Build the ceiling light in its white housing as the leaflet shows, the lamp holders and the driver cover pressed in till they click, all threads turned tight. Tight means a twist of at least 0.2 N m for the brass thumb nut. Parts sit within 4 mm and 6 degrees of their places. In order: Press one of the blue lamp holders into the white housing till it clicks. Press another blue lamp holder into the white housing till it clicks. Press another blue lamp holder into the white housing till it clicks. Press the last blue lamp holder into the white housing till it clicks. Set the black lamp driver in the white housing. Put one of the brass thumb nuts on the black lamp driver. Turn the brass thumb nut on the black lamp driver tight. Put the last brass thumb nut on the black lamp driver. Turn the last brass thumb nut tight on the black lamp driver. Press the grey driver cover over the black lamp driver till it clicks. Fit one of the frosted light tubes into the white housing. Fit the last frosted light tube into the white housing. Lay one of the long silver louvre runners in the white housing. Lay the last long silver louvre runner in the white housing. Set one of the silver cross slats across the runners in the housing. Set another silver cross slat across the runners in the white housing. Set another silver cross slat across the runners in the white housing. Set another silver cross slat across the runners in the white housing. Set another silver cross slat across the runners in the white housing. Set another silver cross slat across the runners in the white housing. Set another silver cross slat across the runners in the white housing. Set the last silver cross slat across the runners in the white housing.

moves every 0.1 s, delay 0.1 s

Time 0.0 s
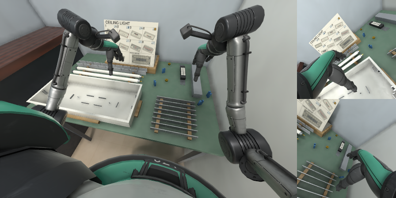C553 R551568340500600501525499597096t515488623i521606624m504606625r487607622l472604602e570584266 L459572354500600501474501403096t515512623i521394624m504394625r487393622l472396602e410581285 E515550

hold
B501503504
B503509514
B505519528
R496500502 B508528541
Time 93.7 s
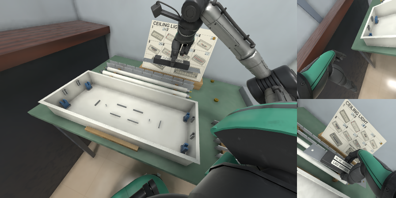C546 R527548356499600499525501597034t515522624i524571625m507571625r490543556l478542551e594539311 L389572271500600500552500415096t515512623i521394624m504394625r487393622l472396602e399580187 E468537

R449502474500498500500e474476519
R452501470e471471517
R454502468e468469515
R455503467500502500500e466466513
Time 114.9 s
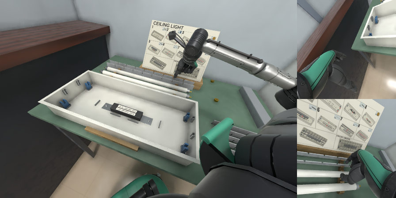C546 R553570372481597514566502575023t515520624i515574625m506543574r490540566l478539560e611536293 L389572271500600500552500415096t515512623i521394624m504394625r487393622l472396602e399581187 E468537

R553501519502508501500e510515480
R554501518502507502500
R554501516502507502500
R555501515502507502500
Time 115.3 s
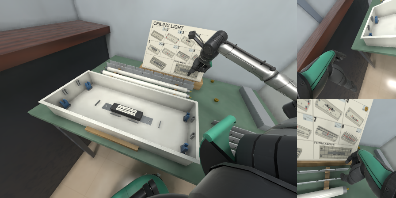C546 R575571380480596518574503568023t515520624i515574625m506543574r490540566l478539560e615542285 L389572271500600500552500415096t515512623i521394624m504394625r487393622l472396602e399581187 E468537

R555501513502506502500
R555502512502506502500e504509488
R555503512502506502500e502508493
R553503516503506502500e500504499
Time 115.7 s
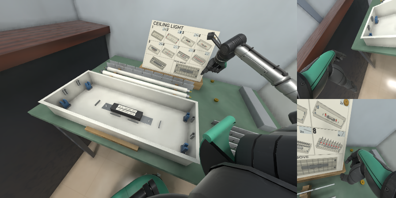C546 R598572386478595522579504561023t515520624i515574625m506543574r490540566l478539560e617545281 L389572271500600500552500415096t515512623i521394624m504394625r487393622l472396602e399581187 E468537

R551504520503506501500
R549504525504506501500
R548505528505506501500
R546508528505506500500
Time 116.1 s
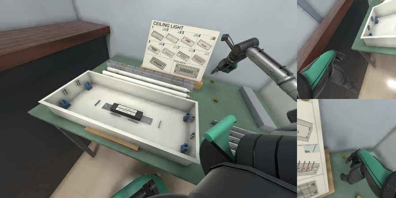C546 R619574396477593528584504555023t515520624i515574625m506543574r490540566l478539560e615542284 L389572271500600500552500415096t515512623i521394624m504394625r487393622l472396602e399581187 E468537

R543515526505506500500
R539523522505506500500
R533531518505506500500
R526531514504505499500
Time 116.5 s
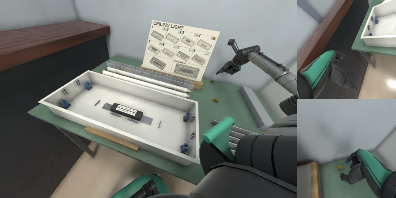C546 R636583405479591535588502548023t515520624i515574625m506543574r490540566l478539560e612538292 L389572271500600500552500415096t515512623i521394624m504394625r487393622l472396602e399581187 E468537

R518523510
R509513506502502499500
hold
R500501501
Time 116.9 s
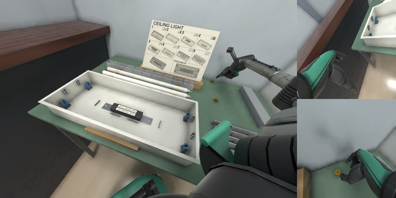C546 R641590408481591538589500545023t515520624i515574625m506543574r490540566l478539560e609537296 L389572271500600500552500415096t515512623i521394624m504394625r487393622l472396602e399581187 E468537

R500500500500500500500
hold
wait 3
R499500500
hold
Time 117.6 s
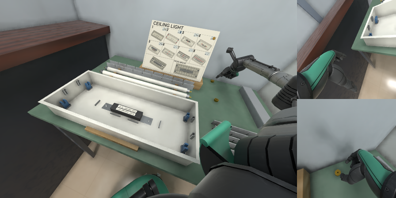C546 R641590409481591538589500545023t515520624i515574625m506543574r490540566l478539560e609537296 L389572271500600500552500415096t515512623i521394624m504394625r487393622l472396602e399581187 E468537

hold
hold
R499503501
R497507502
R495513503
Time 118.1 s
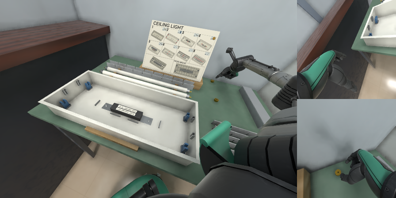C546 R640591409481591538589500545023t515520624i515574625m506543574r490540566l478539560e608536297 L389572271500600500552500415096t515512623i521394624m504394625r487393622l472396602e399581187 E468537

R494518504
R494520506500499500500
R495519506
R495516505
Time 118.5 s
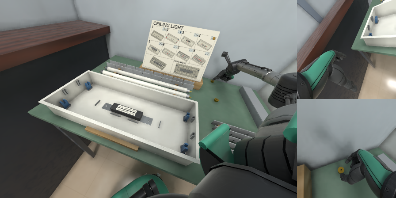C546 R638598411481591538589500546023t515520624i515574625m506543574r490540566l478539560e605536301 L389572271500600500552500415096t515512623i521394624m504394625r487393622l472396602e399581187 E468537

R497513504
R498508503
R499505503
hold
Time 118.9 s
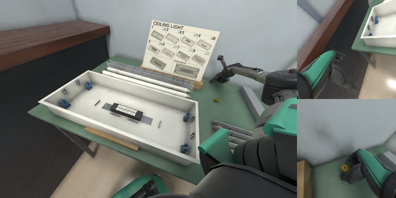C546 R637603413481591538589500546023t515520624i515574625m506543574r490540566l478539560e602537304 L389572271500600500552500415096t515512623i521394624m504394625r487393622l472396602e399581187 E468537

hold
hold
R501503500t500502500i500498500
R502504500t500508500i500493500e499504500
Rt500511500i500489500e500505500
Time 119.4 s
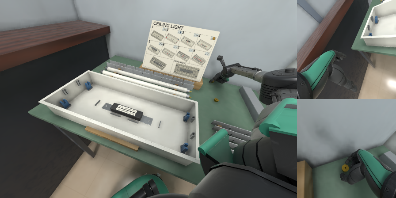C546 R637603413480590538589500546022t516521624i515573625m506543574r490540566l478539560e602538305 L389572271500600500552500415096t515512623i521394624m504394625r487393622l472396602e399581187 E468537

Rt499508500i500492500
Rt498505499i500497499m500501499r500500499l500500499
Rt499507498i501494498m500500497r500500497l501500497
hold
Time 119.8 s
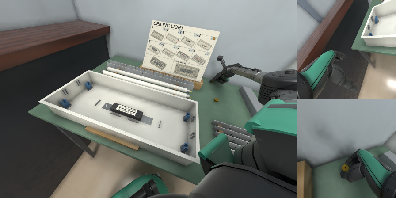C546 R637603413480590538589500546013t517527624i516565625m506544574r490540566l478539559e602538304 L389572271500600500552500415096t515512623i521394624m504394625r487393622l472396602e399581187 E468537

Ri500496499m500500497r500500497l501501497
R501500501t498507499m500500497r500500497l501500497
R500496500m500500497
R499486500m500500497r500500497l500500498
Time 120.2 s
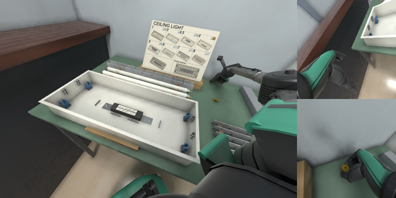C546 R637603413480591537589500546011t517528624i515564625m506543570r491540562l479539555e602538304 L389572271500600500552500415096t515512623i521394624m504394625r487393622l472396602e399581187 E468537

R498475499500499500500t500503499i500497500m500500497
R493466494499494501500m500501498r499501499l500501499
R487464489498488501500t501502499l500501500
R478468481498480502500t501503499i501496499m500500501
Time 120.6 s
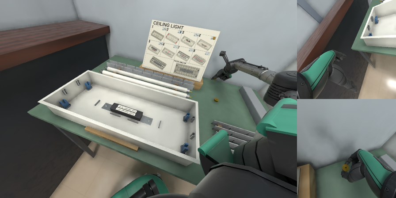C546 R635593411478591535586501551011t516529624i515565625m506544566r490540560l479540554e608536297 L389572271500600500552500415096t515512623i521394624m504394625r487393622l472396602e399580187 E468537

R470474473497473503500l500500501
R466481466496469503500t501504500i501495499
R463486462497467503500t500505499r500501500
R461490461497468503500t500506499i500494499m500500499r500501499l500500499
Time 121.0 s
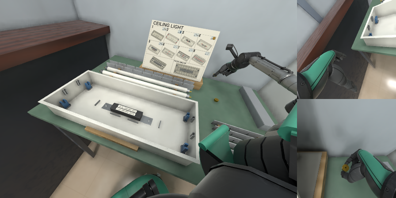C546 R622583399465592521562505579011t516528624i516565625m506544567r490541560l478540555e616539283 L389572271500600500552500415096t515512623i521394624m504394625r487393622l472396602e399581187 E468537

R460492462497470502500t500507498i500493498m500501498e509511474
R456493467498472502500t501507499r500501498l500501498e505512481
R452495472498473502500
R448494477498475502500m500500499
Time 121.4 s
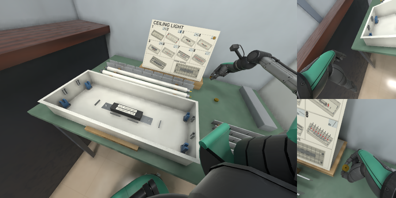C546 R605580384459591503525508597011t516529624i515564625m506545565r490542558l478541553e619543274 L389572271500600500552500415096t515512623i521394624m504394625r487393622l472396602e399580187 E468537

R447496479498476502500
R445496482499477502500
R444496485499477502500
R443496488499477502500e495500515
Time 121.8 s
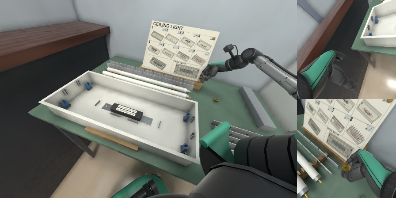C546 R583578375460591488492509599011t517529625i515564625m506544565r490542558l478541553e619543275 L389572271500600500552500415096t515512623i521394624m504394625r487393622l472396602e399581187 E468537

R442496491499477502500
R442497493500477502500
R442497493500477501500
R443497492501477501500
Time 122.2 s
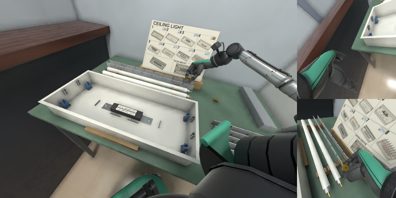C546 R560576370465590475459509591011t517529625i515564625m506544565r490542558l478541553e616540284 L389572271500600500552500415096t515512623i521394624m504394625r487393622l472396602e399581187 E468537

R443497491500478502500
R443498490500478502500
R443498489500478502500
R443498488500479502500
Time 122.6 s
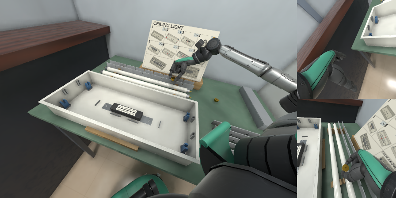C546 R536575366474590465432508573011t517529625i515564625m506544565r490542558l478541553e609535296 L389572271500600500552500415096t515512623i521394624m504394625r487393622l472396602e399581187 E468537

R444498487500479502500
R444499485501480502500
R444500484501480502500e469487529
R445500483500480502500e465486528
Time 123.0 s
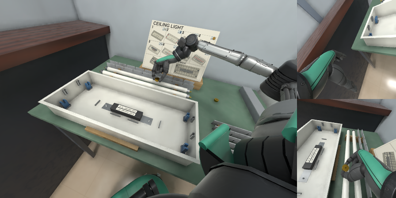C546 R513575360483590459413506549011t517529625i515564625m506544565r490542558l478541553e597530309 L389572271500600500552500415096t515512623i521394624m504394625r487393622l472396602e399581187 E468537

R445499482500480502500
R446501480500481501500
R446501479501482502500
R446501478501482502500e458496518
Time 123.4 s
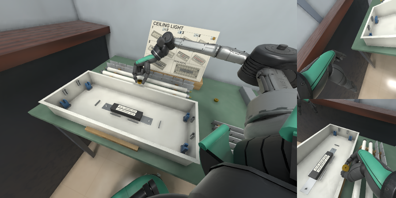C546 R490575352495590456403505522011t517529625i515564625m506544565r490542558l478541553e580527319 L389572271500600500552500415096t515512623i521394624m504394625r487393622l472396602e399581187 E468537

R447502477501482502500e453497517
R447502476501483502500e453498513
R449503474501484503500e452502511
R454506476501485503500e456505507
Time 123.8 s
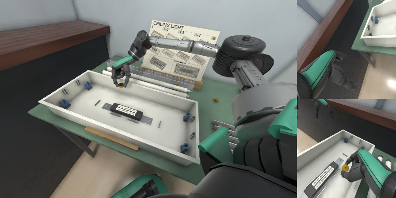C546 R468576342504590457400502496011t517529625i515564625m506544565r490542558l478541553e560526325 L389572271500600500552500415096t515512623i521394624m504394625r487393622l472396602e399581187 E468537

R461511479501487502500e460507504
R474519486501492501500
R486526492500496501500
R496531497
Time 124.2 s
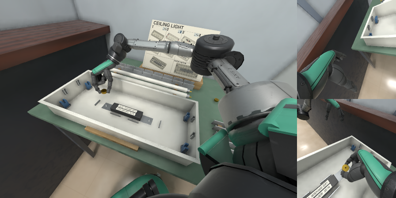C546 R454582334509591459402501480011t517529625i515564625m506544565r490542558l478541553e547530326 L389572271500600500552500415096t515512623i521394624m504394625r487393622l472396602e399580187 E468537

R500530499t501505499i501496499
R501523500t500504499m500500502r500500501l501499501
R500515500r500499502e498504500
R500507500501500500500t500504499i500496499m500500502l501499502
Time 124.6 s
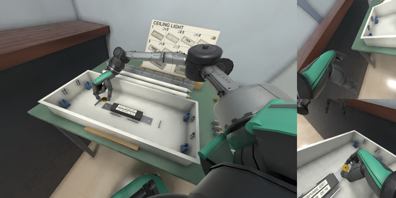C546 R453593333509590458402500479011t517529625i515565625m506544566r490542558l478541553e546535326 L389572271500600500552500415096t515512623i521394624m504394625r487393622l472396602e399580187 E468537

Rm500500502
hold
hold
hold
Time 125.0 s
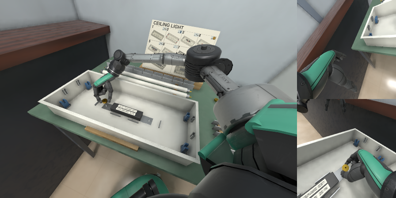C546 R454595334509591459402500479011t517529625i515565625m506544568r490541560l479540555e546535326 L389572271500600500552500415096t515512623i521394624m504394625r487393622l472396602e399580187 E468537

R500500500
R500502499500500501500
R501504498
R501505499
R501505499
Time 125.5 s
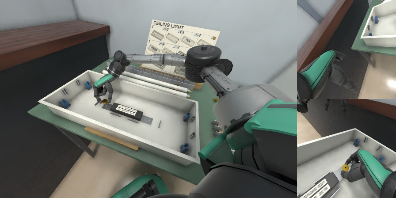C546 R454596333508591459402499479011t517529625i515565625m506544568r490541560l479540555e546536326 L389572271500600500552500415096t515512623i521394624m504394625r487393622l472396602e399580187 E468537

R500505499
R500504500
R500502500
hold
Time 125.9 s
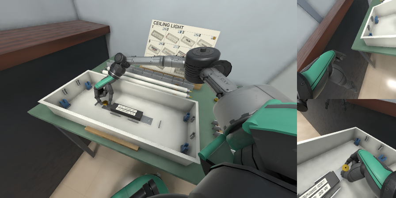C546 R454598333508591459402499479011t517529625i515565625m506544568r490541560l479540555e546537326 L389572271500600500552500415096t515512623i521394624m504394625r487393622l472396602e399580187 E468537

hold
R501500500
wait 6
R500501499
R500503499
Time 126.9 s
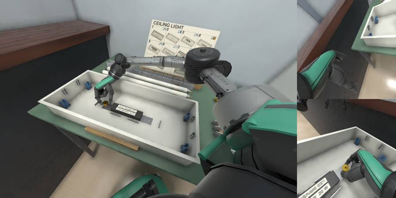C546 R454598333508591459402499479011t517529625i515565625m506544568r490541560l479540555e546537326 L389572271500600500552500415096t515512623i521394624m504394625r487393622l472396602e399580187 E468537

R501505500
R501505500
hold
hold
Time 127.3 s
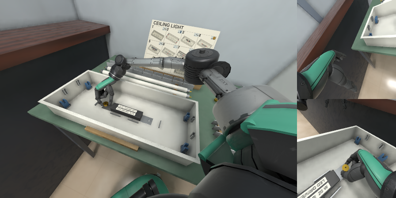C546 R454600333508591459402499479011t517529624i515565625m506544568r490541560l479540555e546538326 L389572271500600500552500415096t515512623i521394624m504394625r487393622l472396602e399580187 E468537

hold
R500499500t500502499i500496499
Rt500501500i500499500
R500498500t500499500i500501500
Rt500499500
Rt500498500i500502500
